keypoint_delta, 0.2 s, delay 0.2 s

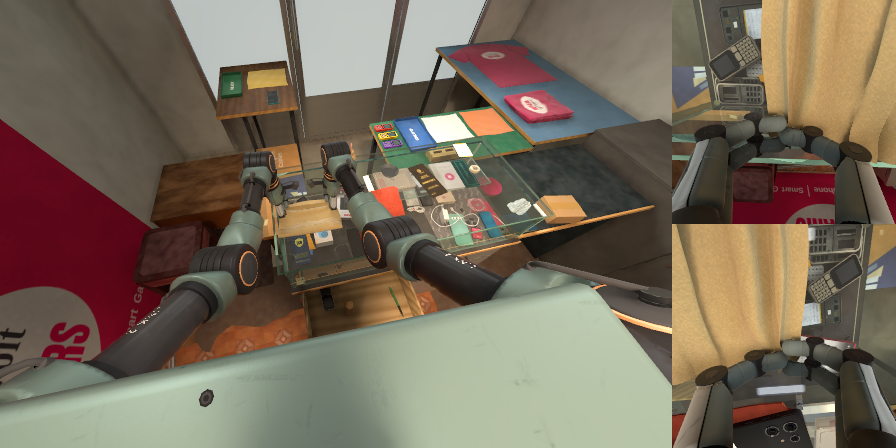R -22 675 506, -9 100 2, -19 -3 98, 0, tips 0 -5 127, 12 6 129, -12 5 128. L -190 675 475, 8 99 6, 19 4 -98, 0, tips 0 5 127, 12 -6 129, -12 -5 128. Base. Camera 997, 0 85 52, 100 0 0

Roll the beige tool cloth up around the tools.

R514456488486497478486500478t500511493i500489494m500491496 L492456484522496485522500485t500489493i500511494m500508496
